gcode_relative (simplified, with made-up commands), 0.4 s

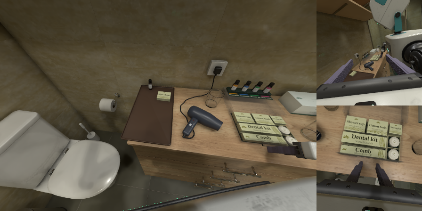R 224 -535 30, 36 -11 -93, -30 -95 0, 51. L 249 255 383, 18 -98 -7, -98 -18 -9, 128. Base. Camera 147 -13 488, 67 -11 -74, -17 -99 0

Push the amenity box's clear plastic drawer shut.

T1 G91 G1 X61.4 Y-19.3 Z-2.0 A-2.6 B-8.2 C0.3 S50.8
